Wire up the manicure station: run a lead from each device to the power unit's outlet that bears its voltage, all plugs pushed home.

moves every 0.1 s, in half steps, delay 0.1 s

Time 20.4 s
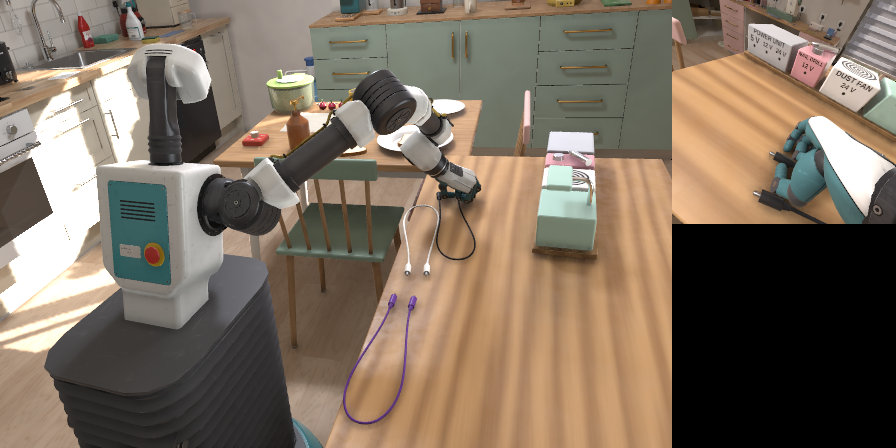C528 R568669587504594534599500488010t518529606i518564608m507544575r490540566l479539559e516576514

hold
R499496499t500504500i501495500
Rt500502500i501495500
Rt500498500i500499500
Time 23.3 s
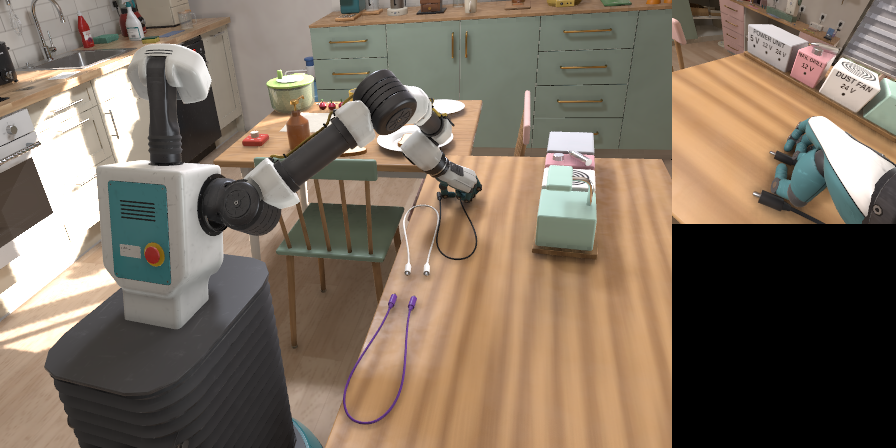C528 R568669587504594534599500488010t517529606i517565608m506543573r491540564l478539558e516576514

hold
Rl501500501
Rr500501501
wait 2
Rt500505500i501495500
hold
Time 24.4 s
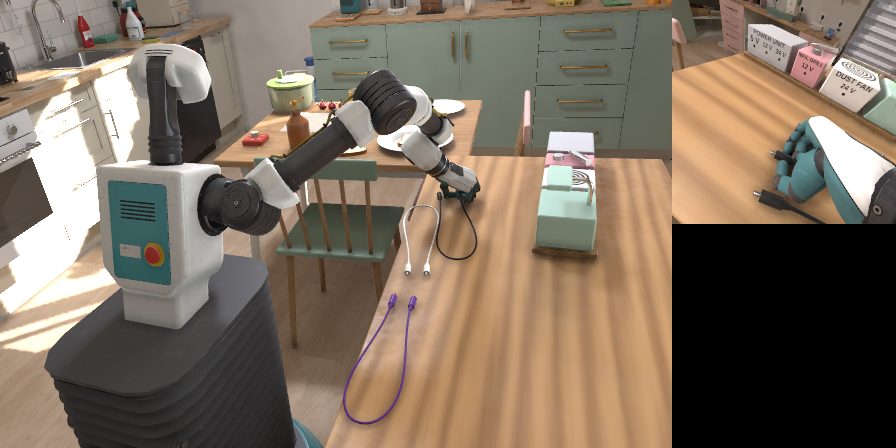C528 R568669587504594534599500488002t517534607i518559608m507543574r490540566l479539560e516576514

Rt501511493i502489492m500500497r500500498l500500498
R496496499t502519488i504483487r500500497
Rt503520488i504482488m500500497r500500497l501500497
Rt503521487i505480487m500500497r500500497
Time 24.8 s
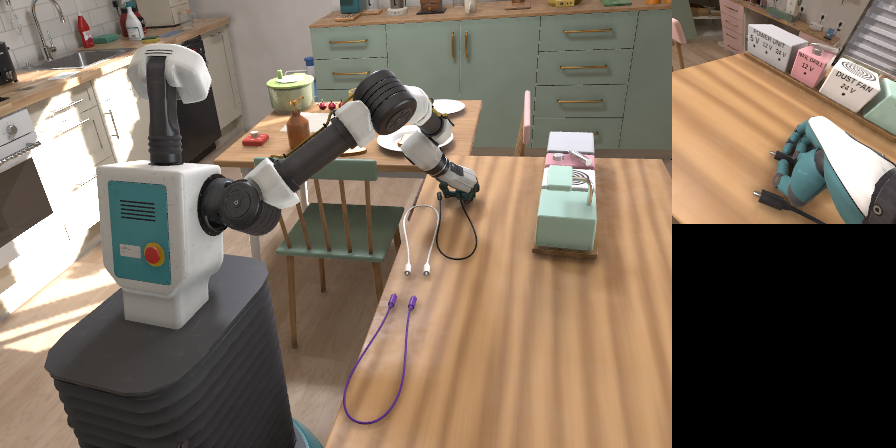C528 R568669587504594534599500488000t518535605i519557606m507543572r490540564l479539558e516576514

R499494499m500500497r500500497l501500497
Rm500500497r500500497
Rt502521487m500500497r500500497l500500498
Rm500500497r500501497l500500498
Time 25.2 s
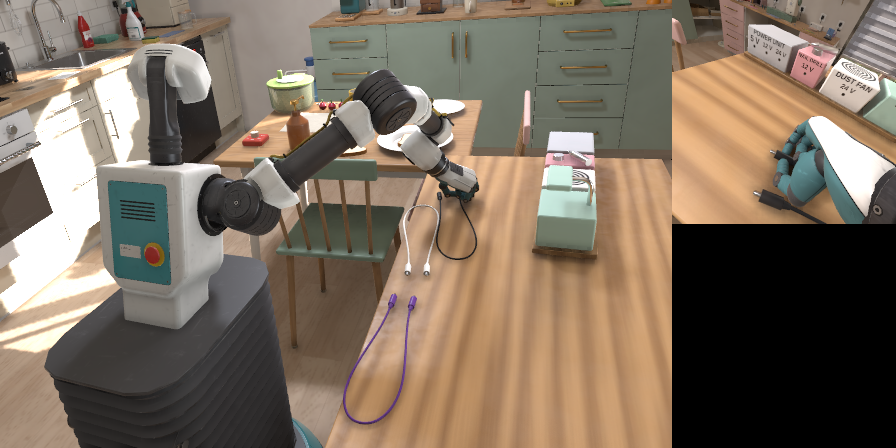C528 R568669587504594534599500488000t518536605i519556607m507544568r490540560l479539555e516576514

hold
Rm500500497r500501498l500501498
hold
R497492497
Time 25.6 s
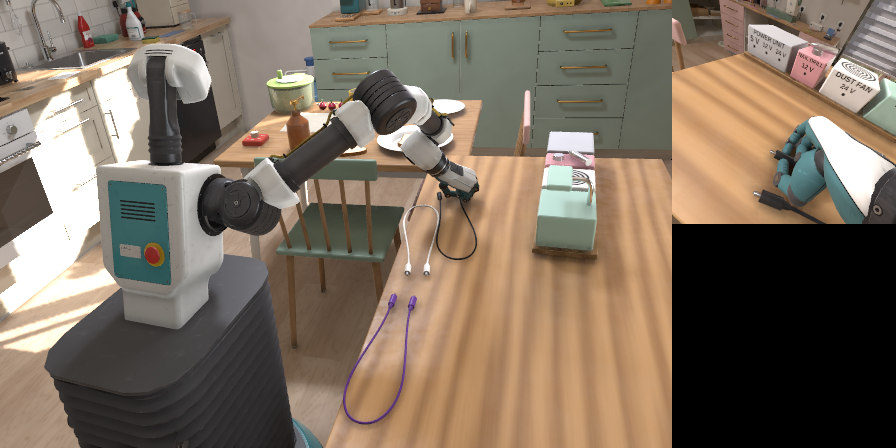C528 R568669587504594534599500488000t518536605i519556607m507544564r490541557l479540552e516576514

R497472497m500501499r499501499l500501499
R498448496500502500500
R505426486501512501500
R510416471502526504500m500501500r500502499
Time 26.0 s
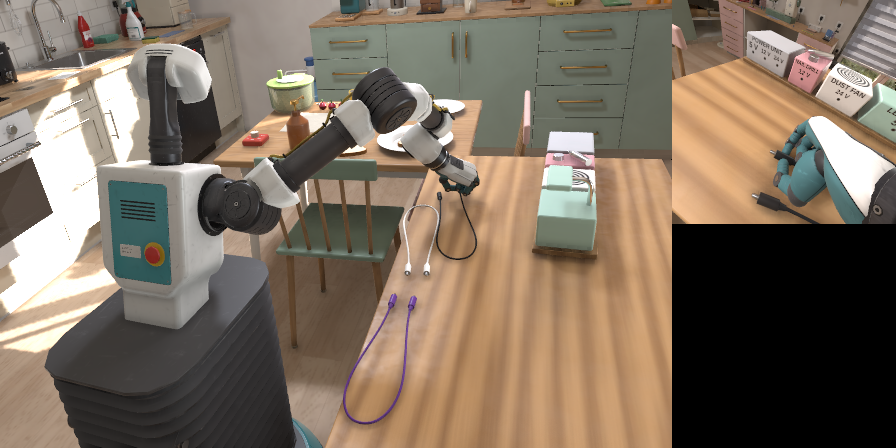C528 R569661586505594534599501485000t518536605i519556607m507545563r490542556l478541551e515574510

R521420454504540507500
R525428444503550508500
R527442440503552508500
R524450443502550507500
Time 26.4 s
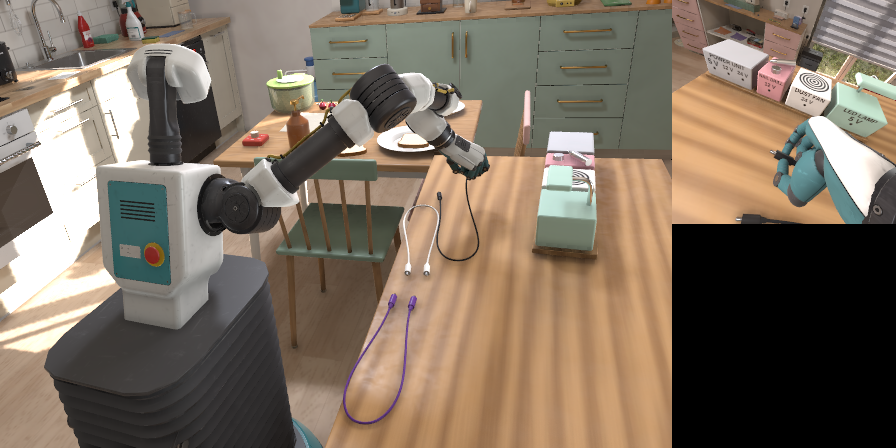C528 R574647576510593534590506456000t518536605i519556607m507545563r490543555l478541551e514571503

R520462447502544507500
R516468451503538506500
R513474460502530504500
R509478470501524501500
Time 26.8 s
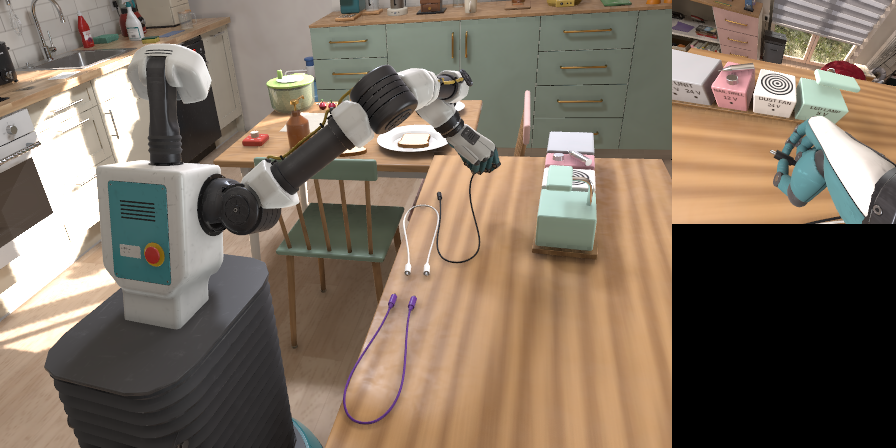C528 R578641567515593533574511434000t518536605i519556607m507545563r490543555l478541551e515571500

R502486483
hold
hold
R499496499500500500500
hold
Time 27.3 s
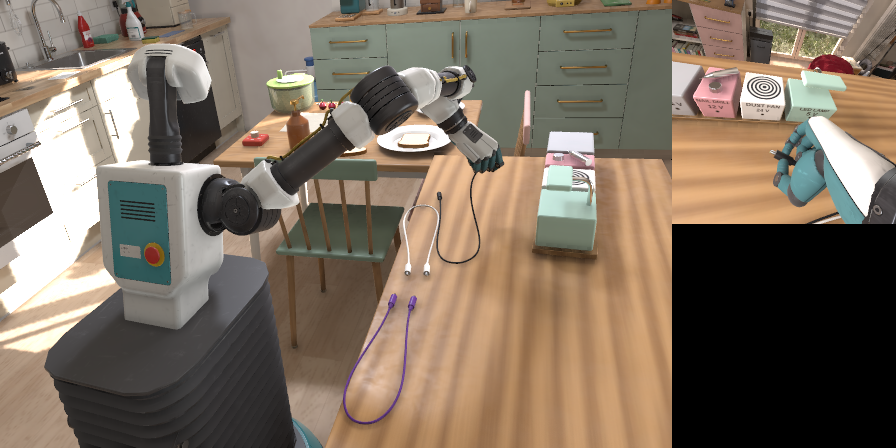C528 R578640565517593532570511430000t518536605i519556607m507545563r490543555l478541551e515571499

hold
B500500502
B500499510
B500498520
B501498524
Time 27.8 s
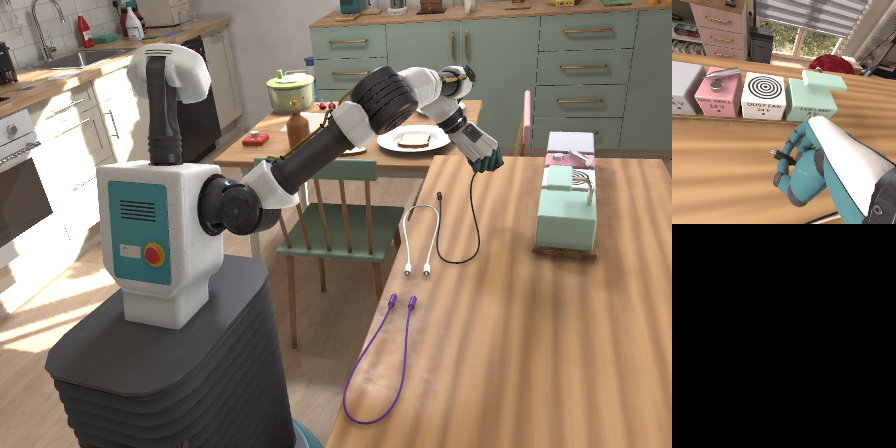C528 R577639567516593532572511431000t518536605i519556607m507545563r490543555l478541551e515571502

B501499516
hold
hold
hold
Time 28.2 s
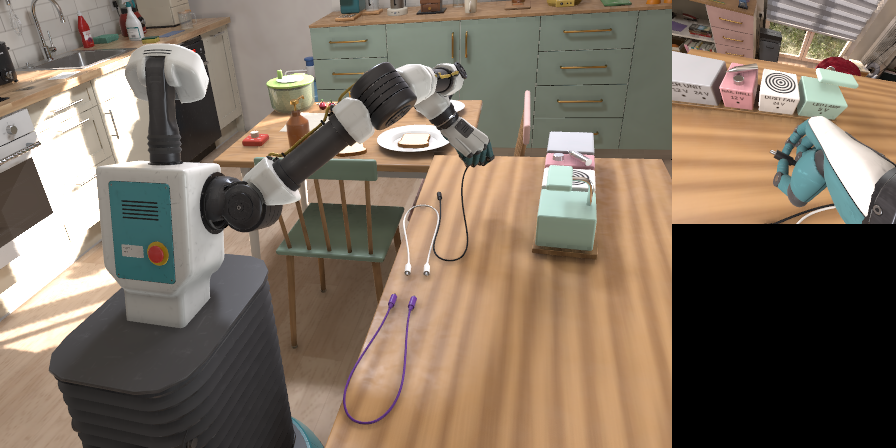C528 R575640575515593533574511434000t518536605i519556607m507545563r490543555l478541551e515571506

hold
R497498500
hold
hold
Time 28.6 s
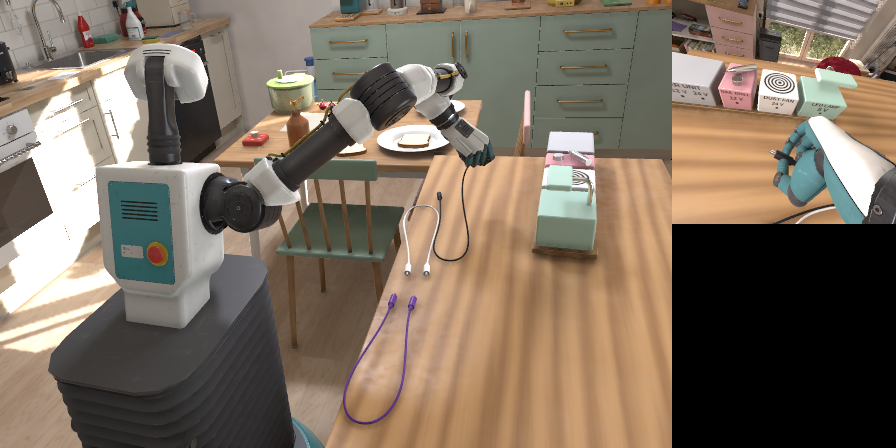C528 R575640574515593533574511434000t518536605i519556607m507545563r490543555l478541551e515571506

hold
Ri505480485
R501498490500506500500
R508500477500516503500
R519504460502530504500
